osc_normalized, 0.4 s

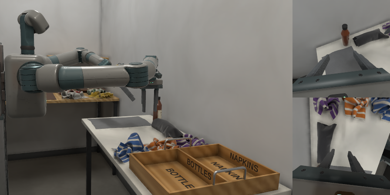R 660 -134 139, 2 0 -100, -100 3 -2, 56. L 657 137 164, 65 -16 -75, -25 -97 -2, 100. Base. Camera 32 -1506 445, 40 90 -16, 92 -40 4

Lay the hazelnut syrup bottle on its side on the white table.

[-0.438, -0.071, -0.004, 0.000, -0.002, 0.005, 0.35, 0.251, -0.176, -0.143, -0.082, -0.275, 0.002, -0.52, 0.000, 0.000, 0.000]
